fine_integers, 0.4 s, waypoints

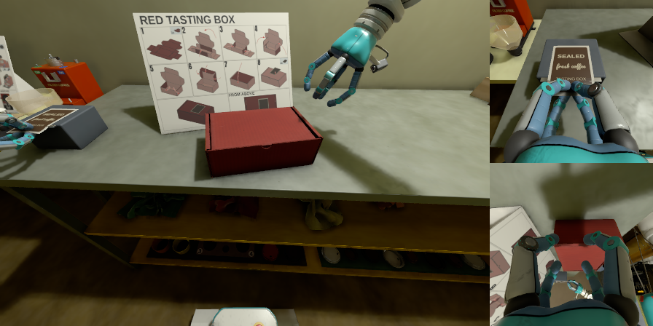R 559 -181 123, -8 45 -89, -80 51 33, 52, tips 0 -33 124, 33 0 123, 0 33 123, -32 0 123. L 471 488 77, 88 -3 -48, 31 -73 61, 7, tips 0 9 124, 11 0 124, 0 -11 124, -11 0 124. Base. Head 0 43. Camera 159 0 269, 73 0 -68, 0 -100 0
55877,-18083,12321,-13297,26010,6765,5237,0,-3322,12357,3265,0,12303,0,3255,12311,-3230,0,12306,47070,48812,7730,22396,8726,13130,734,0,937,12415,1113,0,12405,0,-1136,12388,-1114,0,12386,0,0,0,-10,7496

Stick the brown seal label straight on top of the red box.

55903,-18069,12292,-13298,26014,6767,5264,0,-3375,12285,3302,0,12310,0,3292,12319,-3340,0,12305,47118,48813,7662,22405,8728,13115,0,0,-672,11435,-1045,0,11027,0,1020,11035,945,0,11034,-3,0,1,-10,7491
